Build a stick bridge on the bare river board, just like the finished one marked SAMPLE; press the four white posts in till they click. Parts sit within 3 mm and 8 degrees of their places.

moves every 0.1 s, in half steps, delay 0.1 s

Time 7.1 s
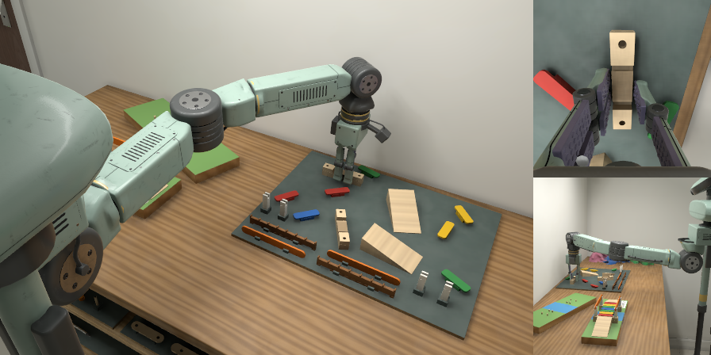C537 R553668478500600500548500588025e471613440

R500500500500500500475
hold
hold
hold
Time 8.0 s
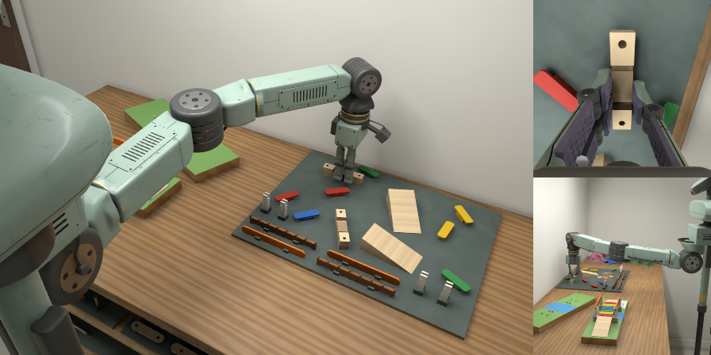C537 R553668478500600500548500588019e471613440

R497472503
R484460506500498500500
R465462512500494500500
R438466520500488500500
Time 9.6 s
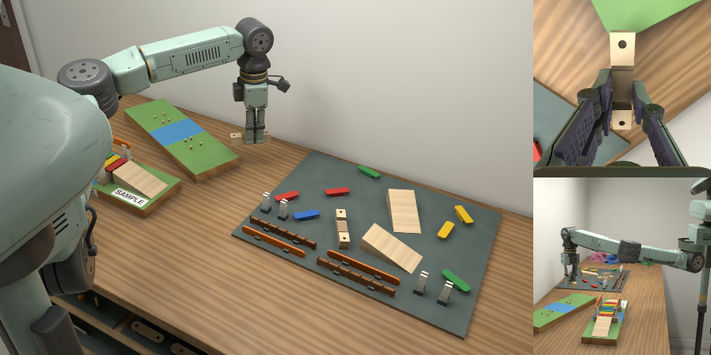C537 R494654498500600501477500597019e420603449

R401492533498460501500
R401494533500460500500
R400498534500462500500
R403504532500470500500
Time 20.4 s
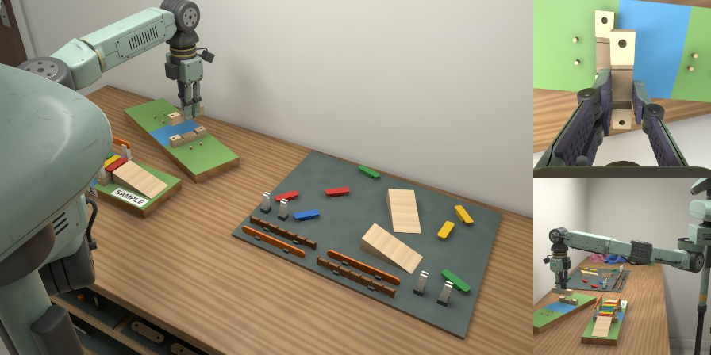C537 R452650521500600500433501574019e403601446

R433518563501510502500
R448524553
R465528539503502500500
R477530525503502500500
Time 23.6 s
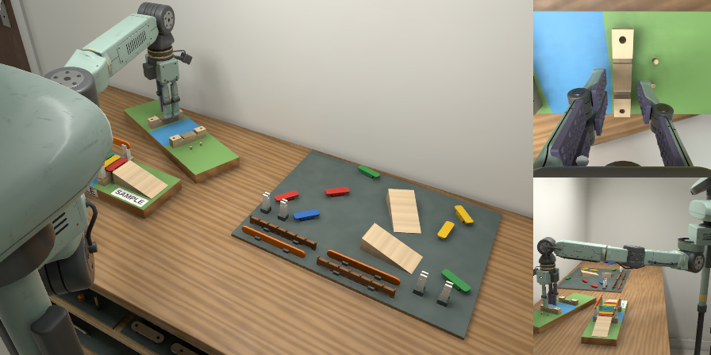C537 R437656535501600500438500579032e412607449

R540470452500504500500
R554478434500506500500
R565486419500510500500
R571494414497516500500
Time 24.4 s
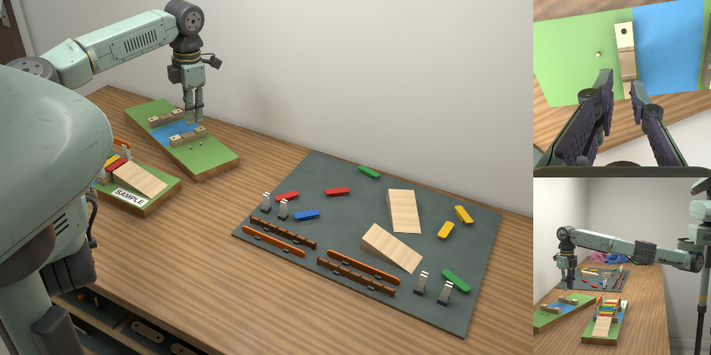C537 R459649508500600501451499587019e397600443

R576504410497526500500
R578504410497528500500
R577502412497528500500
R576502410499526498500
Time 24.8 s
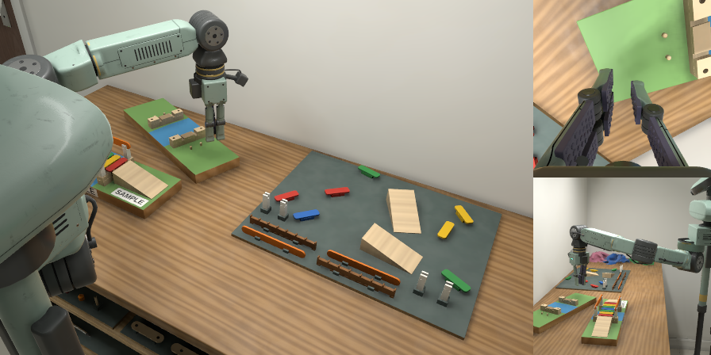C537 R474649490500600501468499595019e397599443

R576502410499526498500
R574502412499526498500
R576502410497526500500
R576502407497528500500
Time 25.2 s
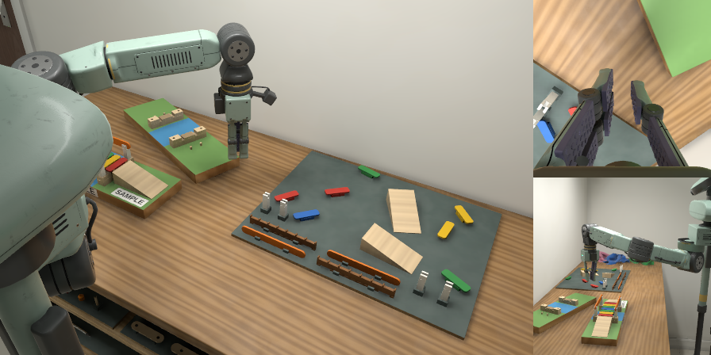C537 R490649471500600501486499599019e403598445

R576502410500528500500
R576502410500526500500
R577502409500526500500
R574504412499526498500
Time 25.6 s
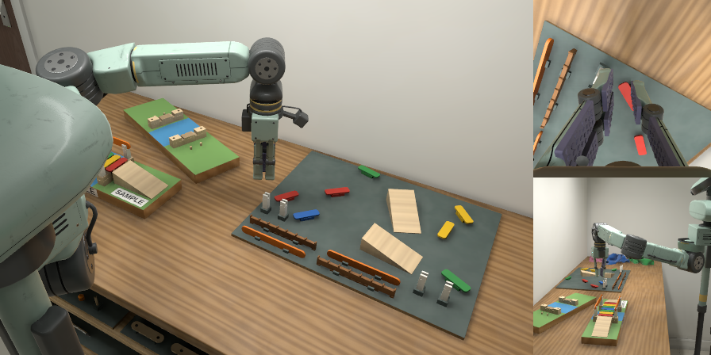C537 R505650452500600501506499600019e415597447

R576504410499526498500
R574502412497526500500
R574502409500528500500e588504498
R574502412500526500500
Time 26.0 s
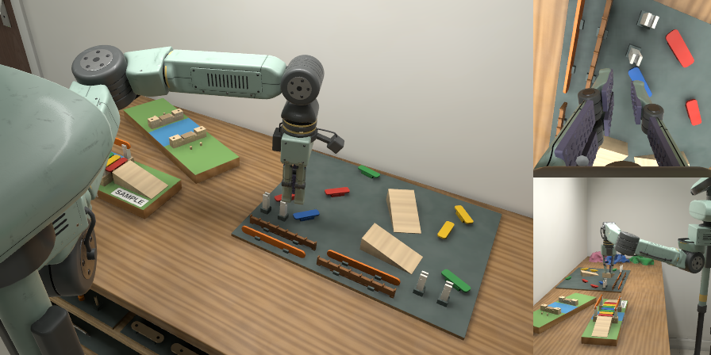C537 R521651434500600500524500597019e432596448

R576504410499526498500
R573504413499524498500
R573508410499522498500
R571512414500516500500
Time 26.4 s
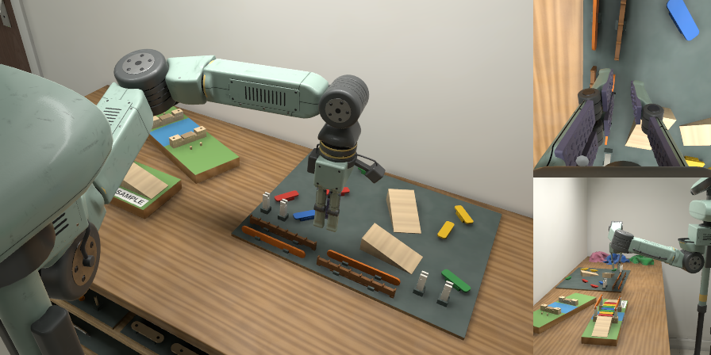C537 R536651415500600500542500591019e451597445

R566518421500512500500
R557524432500508497500
R543532449500506497500
R529534467
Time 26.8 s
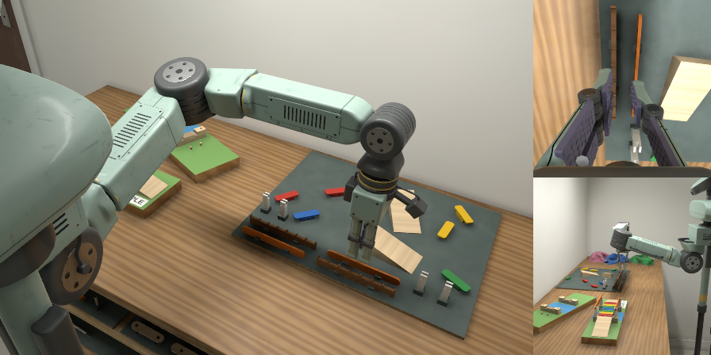C537 R550655399499600500550500586019e469598439

R515532481
R508524491
R503514497
hold
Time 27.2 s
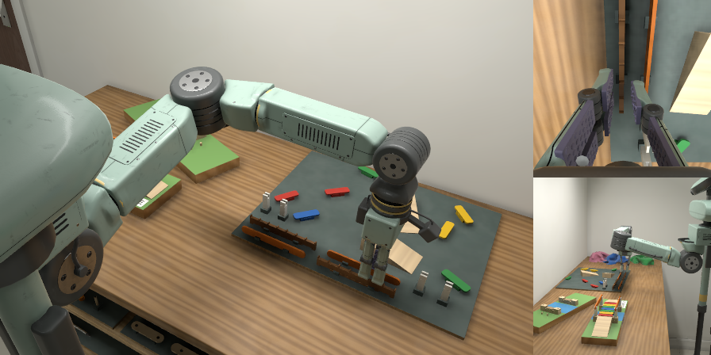C537 R554661394500600500552500586019e474601436

hold
hold
R491502505
R484508509
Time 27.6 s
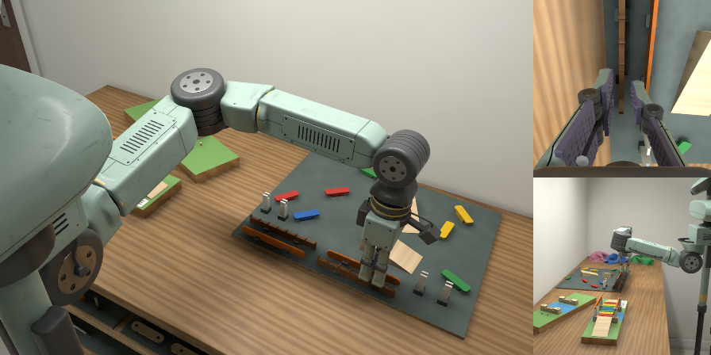C537 R554662394500600500552500586019e474601436

R485518507
R494526502500500500493
R500522500
R500516500
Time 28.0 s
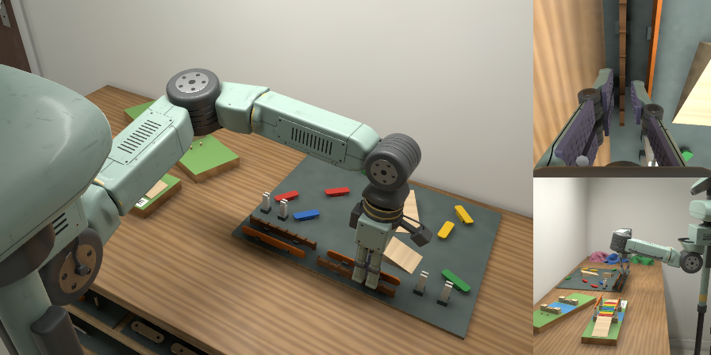C537 R552665395500600500552499586018e472602438

hold
hold
hold
R500500500500500500488
hold
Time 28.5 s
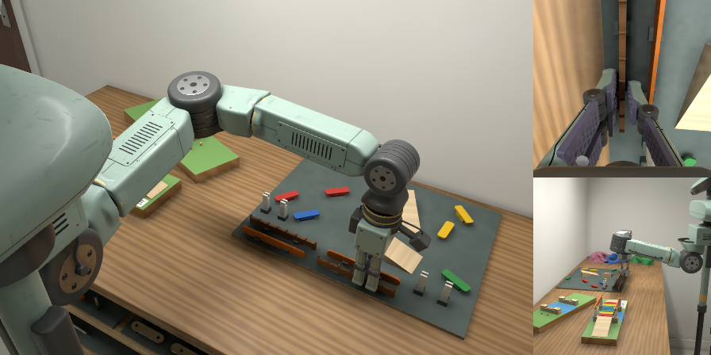C537 R552667395500600500552500586011e472603438

hold
hold
hold
hold
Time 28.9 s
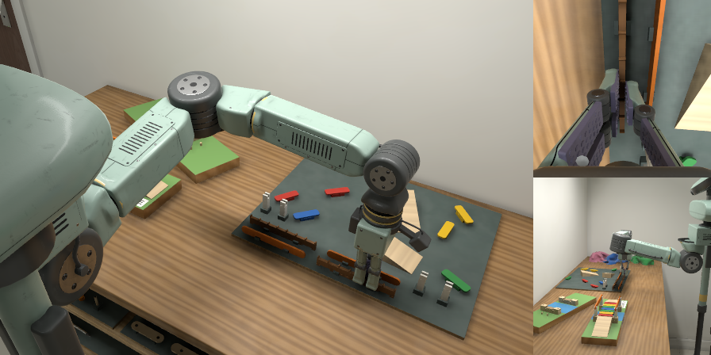C537 R552667395500600500552500586006e472603438

hold
hold
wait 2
R500484500
R500468500
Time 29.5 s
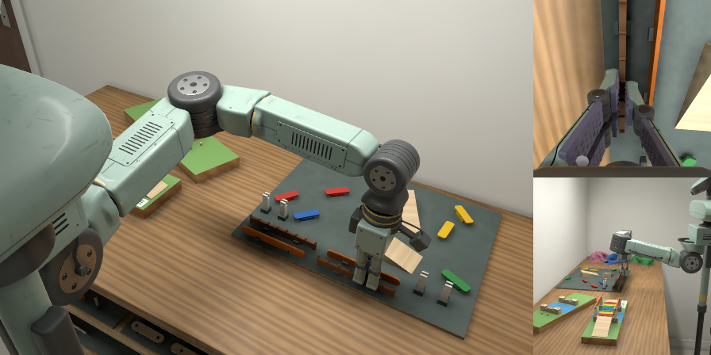C537 R552667395500600500552500586005e472603438

R497454505
R491448511
R483448523
R474456534498502501500
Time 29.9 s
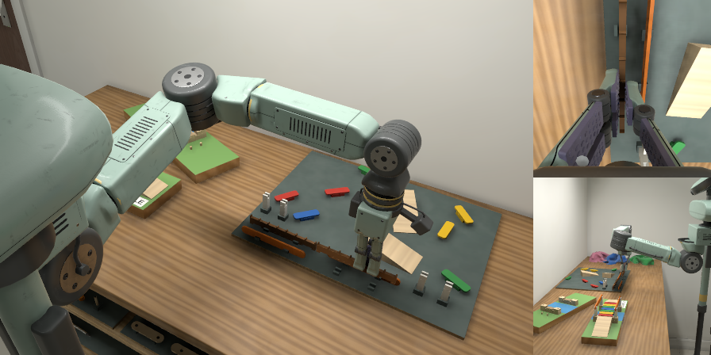C537 R550657396501600500552499586005e471599438

R463464548
R452470560500504500500
R440478574500504500500
R433484585501506502500
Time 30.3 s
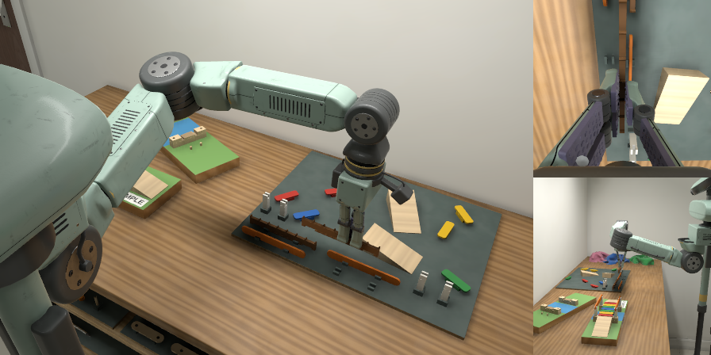C537 R542650407501600500553500584005e461596442

R429490591500508503500
R427494593500510503500
R426498591500510500500
R426498591500508500500e414520514
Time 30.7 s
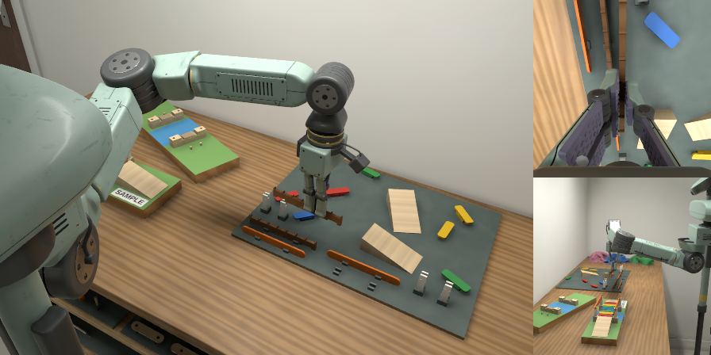C537 R527648426500600500558500581005e442597447

R426496594501508502500
R427498593501508502500
R427496593501510502500
R424498593500510500500
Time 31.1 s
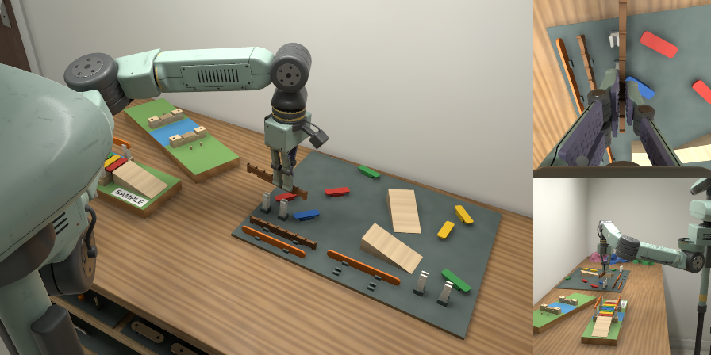C537 R512648445500600500563500578005e425600449

R426498594500508500500
R427498593501508502500
R427496593501510502500e446482484
R426496591501510502500e450478482
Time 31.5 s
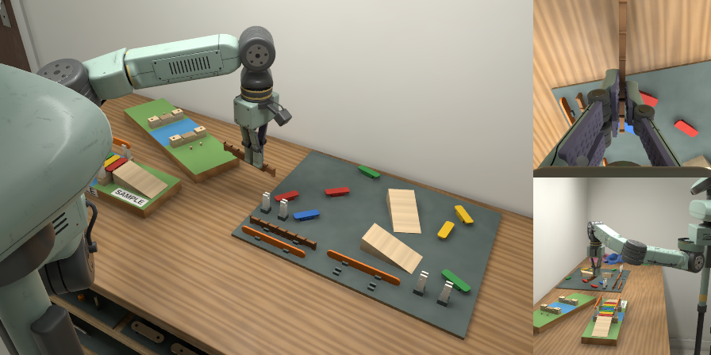C537 R497647464500600499568500573005e411603448

R424496595501508502500e458488486
R426498594500508500500
R426498594500508500500
R427498590503508500500
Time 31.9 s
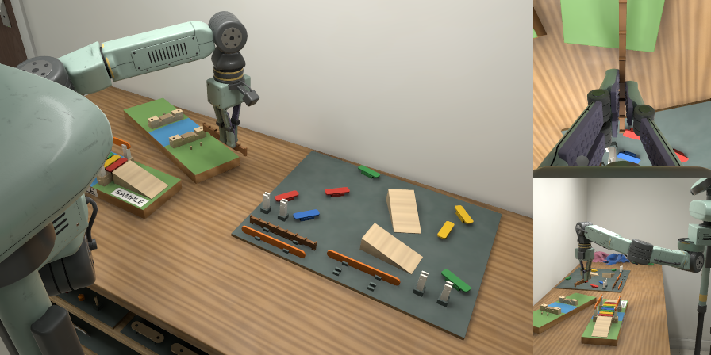C537 R482646483500600499573500569005e402601445

R427498593503508500500
R427498593501510502500
R426502594501508502500
R429508589501506502500
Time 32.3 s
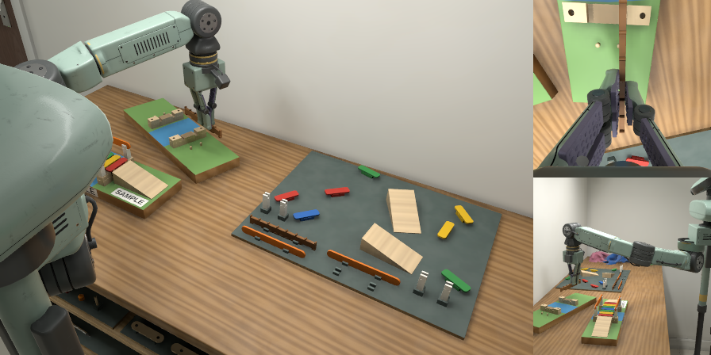C537 R466646502500600499577500564005e399602445

R436516579
R450522567503502500500
R464530550
R478534530
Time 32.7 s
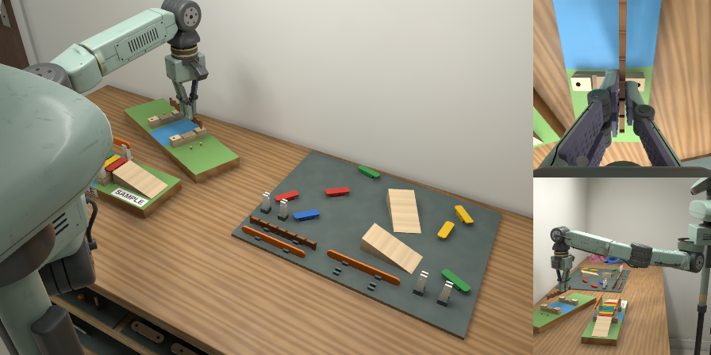C537 R454650518500600499578500562005e402604446

R491528514
R498520504
hold
R503506500
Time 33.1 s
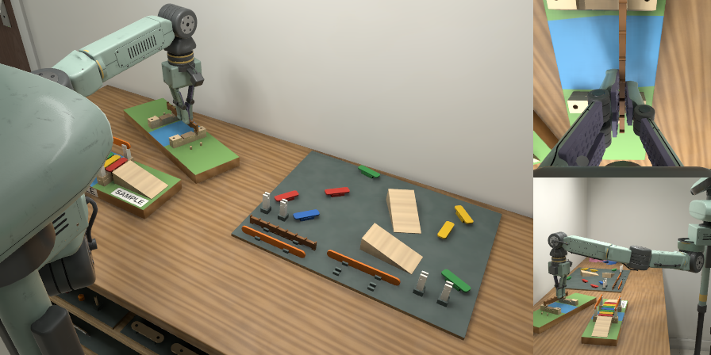C537 R452655520500600500578500562005e402607447

hold
hold
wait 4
R497502500
R497508500
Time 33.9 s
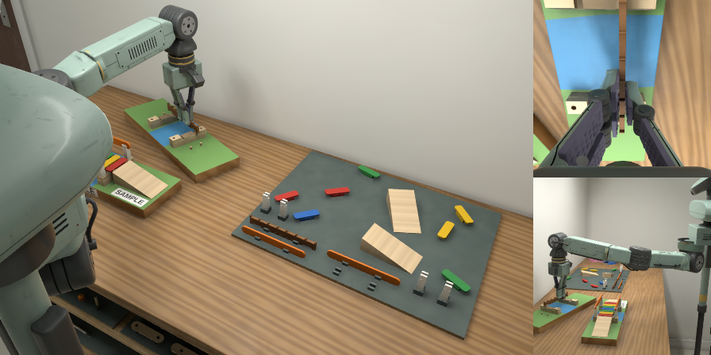C537 R452655521500600500578500562005e402607447

R498514501
R501512502
R501506502
R501506502
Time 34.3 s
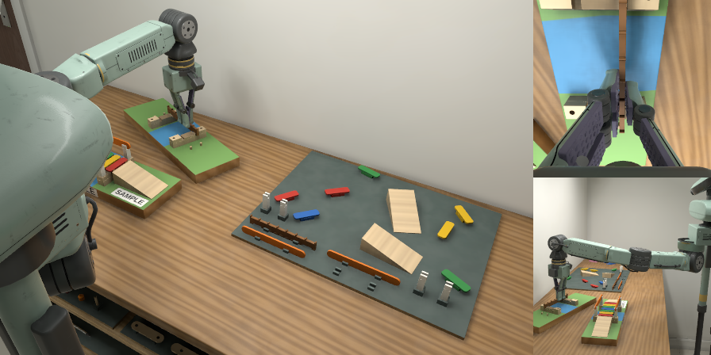C537 R452657521500600500578500562005e401609447

R501508502
R501510502
R501508502
hold
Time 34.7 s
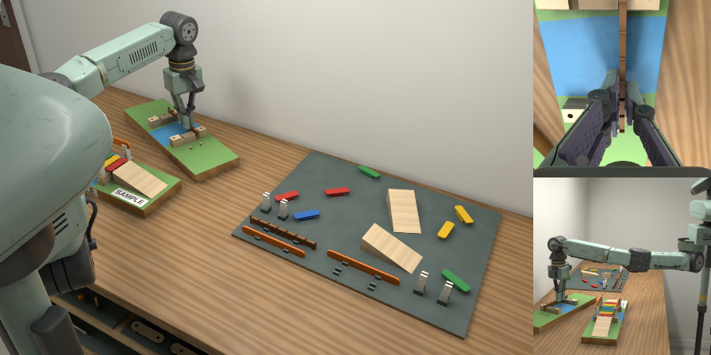C537 R452659521500600500578500562005e402609447

hold
hold
R502502499502500499514
R502502499502500499512
R500502500500500500500
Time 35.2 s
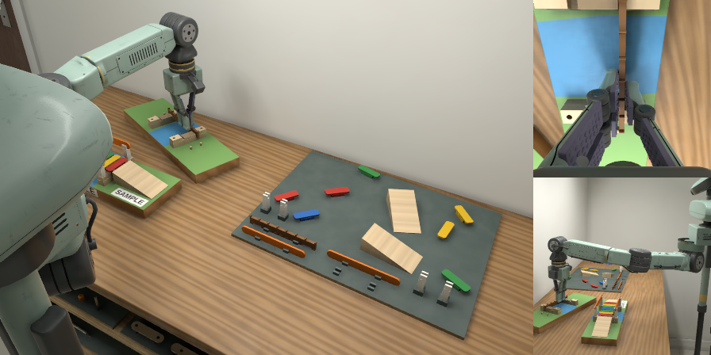C537 R452659521500600500579499562009e401610447

hold
hold
hold
R500492500
R500480500
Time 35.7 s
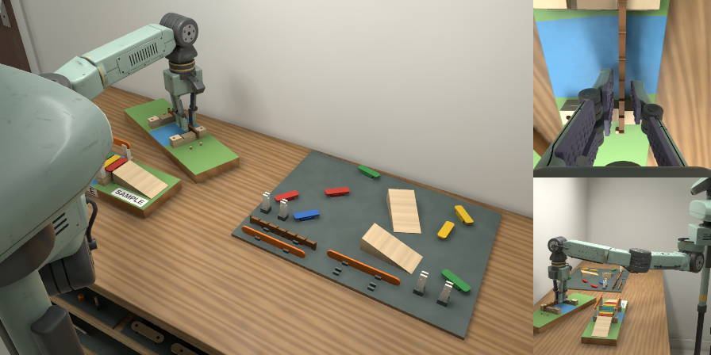C537 R452659521500600500578500562018e401610447

R503466497
R505458493
R514458480500500500503
R527466464
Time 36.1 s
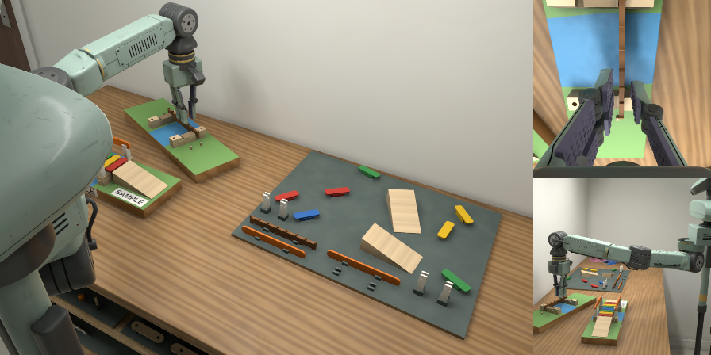C537 R453652520500600500578500562018e402607447

R541476443500496500500
R552482426500494500500
R560492413500492500500
R564498409497492500500
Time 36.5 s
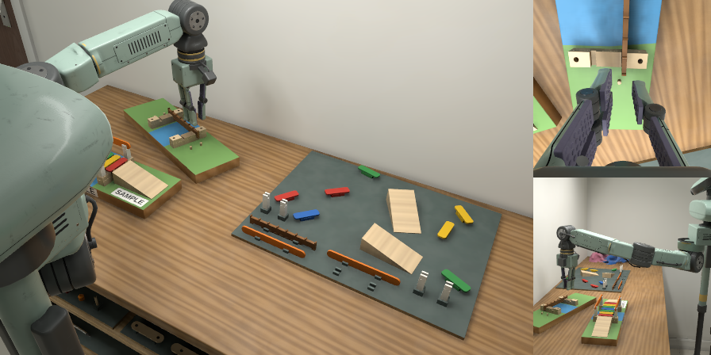C537 R462648507500600501577499564021e399603445

R566502411497490500500
R567504407497488500500
R567506407499488498500
R564506409499488498500
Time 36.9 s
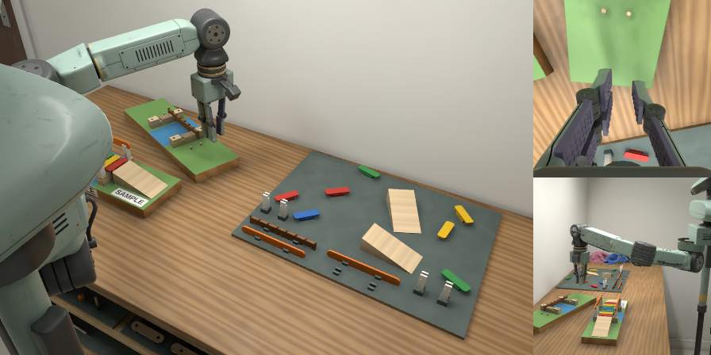C537 R475648488500600501572500570021e397602444

R564506409499488498500
R564504409497488500500
R564504409497490500500
R566504408499490498500
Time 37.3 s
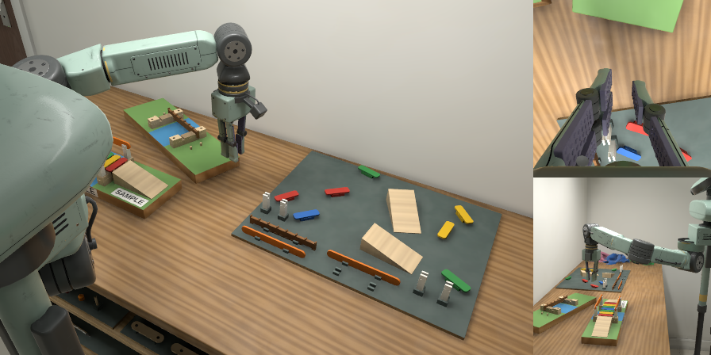C537 R488649470500600500565500576021e401600445

R566506411500490500500
R566504411500488500500
R566506408497488500500
R566508408499488498500e562498510
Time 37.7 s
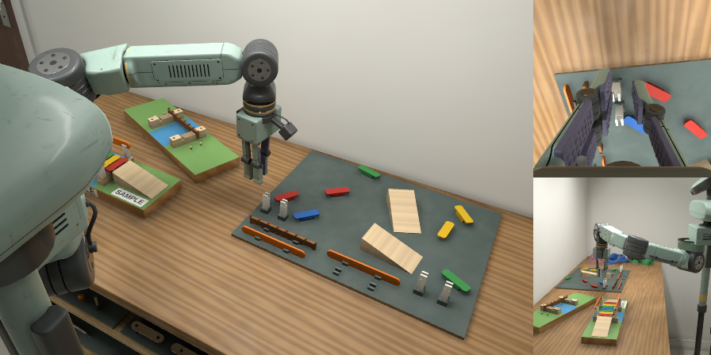C537 R502650451500600501559499581021e410597447

R564512409499490498500e565496507
R563516414499492498500e568496505
R555520420499492498500
R549528431
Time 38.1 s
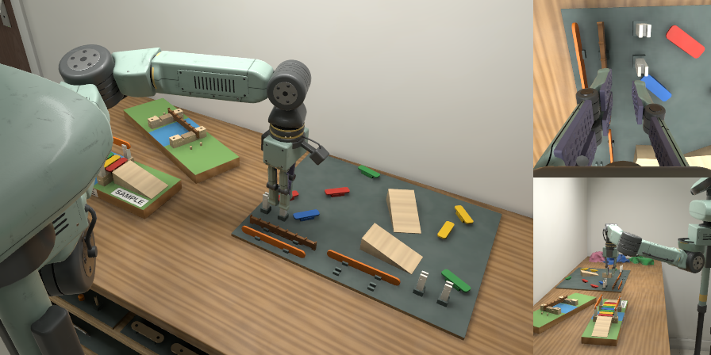C537 R515653433500600500554500584021e424596448

R536532450500498500500
R525534465
R513530481
R506522492
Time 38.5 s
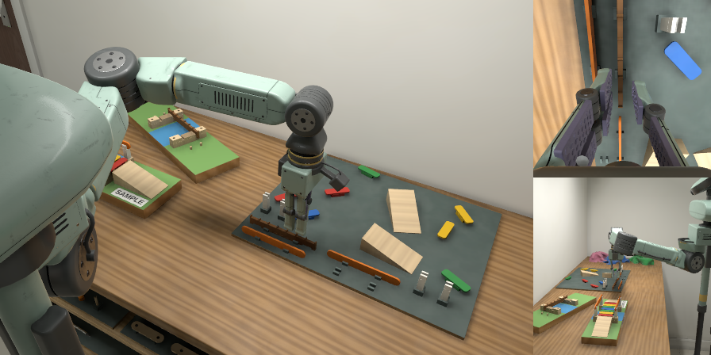C537 R521659423500600501552500585021e434597448

R502514496
R502506499
hold
hold
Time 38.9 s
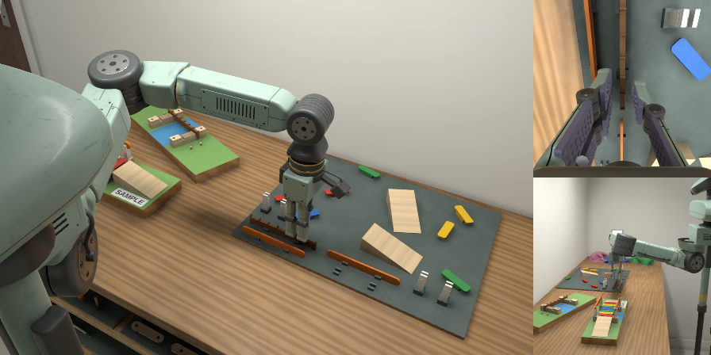C537 R522662422500600500552500585021e435598448

hold
R493500504
R487500509
R484502512
R484506512
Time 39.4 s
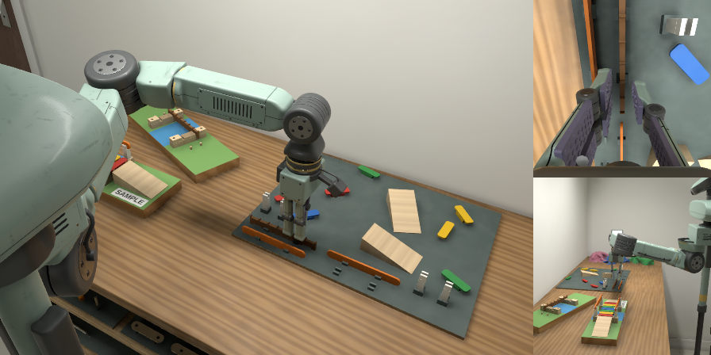C537 R520662423500600500552500585021e434599449

R490518506
R496524501500498500490
R500524500
R500516500
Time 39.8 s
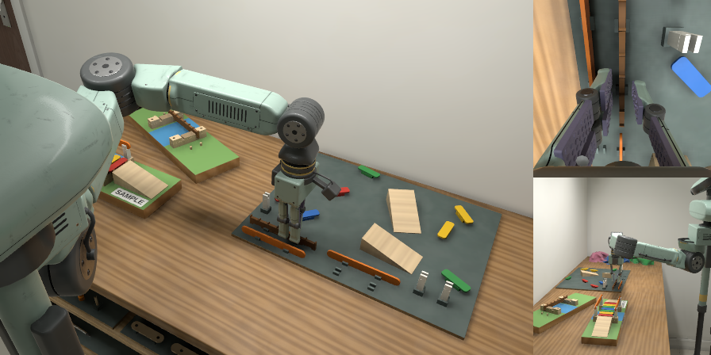C537 R518666424500600500551500586020e431600449

hold
hold
R500500500500500500489
hold
